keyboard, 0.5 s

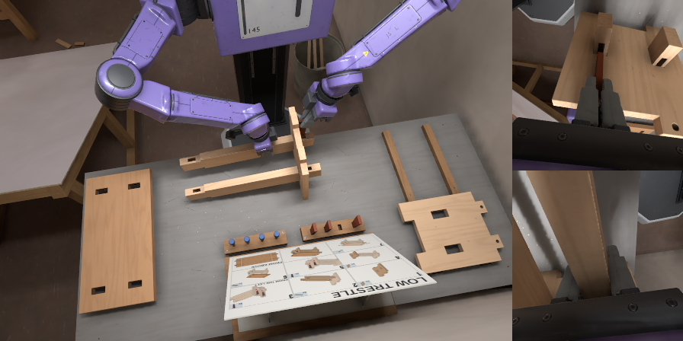R 2 935 468, 19 98 3, -18 0 98, 28. L 113 796 488, -34 94 -5, 14 0 -99, 8. Base. Camera 1031, -4 92 39, 100 4 0

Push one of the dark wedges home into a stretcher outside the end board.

R> x28 L> d2 f23 w1 x8
